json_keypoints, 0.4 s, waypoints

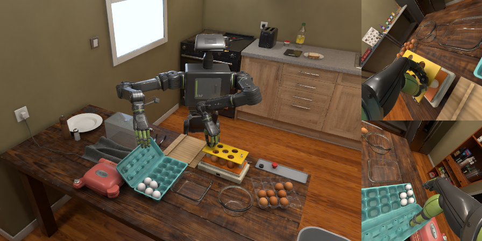R 522 -352 1056, 0 1 -100, 96 30 0, 96, tips 15 -12 123, 21 106 124, 4 106 125, -13 107 122, -28 104 102. L 375 3 920, 1 2 -100, -84 -54 -2, 19, tips 16 -29 124, 24 -63 125, 6 -61 125, -10 -40 62, -21 -39 56. Base. Camera 1746 -165 1910, -86 0 -52, -1 100 1
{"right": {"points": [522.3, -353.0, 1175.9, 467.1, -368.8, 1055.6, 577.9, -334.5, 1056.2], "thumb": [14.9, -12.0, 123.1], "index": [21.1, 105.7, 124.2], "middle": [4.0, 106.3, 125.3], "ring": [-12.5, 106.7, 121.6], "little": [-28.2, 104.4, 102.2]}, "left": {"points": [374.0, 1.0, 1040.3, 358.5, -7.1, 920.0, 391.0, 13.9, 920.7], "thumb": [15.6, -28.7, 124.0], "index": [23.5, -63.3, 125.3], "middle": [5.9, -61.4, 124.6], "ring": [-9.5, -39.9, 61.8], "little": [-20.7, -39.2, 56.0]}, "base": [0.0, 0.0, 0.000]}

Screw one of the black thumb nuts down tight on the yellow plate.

{"right": {"points": [523.0, -352.3, 1175.5, 467.8, -368.3, 1055.3, 578.6, -334.0, 1055.7]}, "left": {"points": [374.0, 2.0, 1040.4, 363.8, 4.5, 920.3, 387.3, 1.8, 920.6], "thumb": [16.7, -53.8, 115.1], "index": [21.5, -49.4, 120.6], "middle": [5.9, -51.4, 120.6], "ring": [-9.5, -39.9, 57.7], "little": [-20.7, -39.8, 52.8]}}
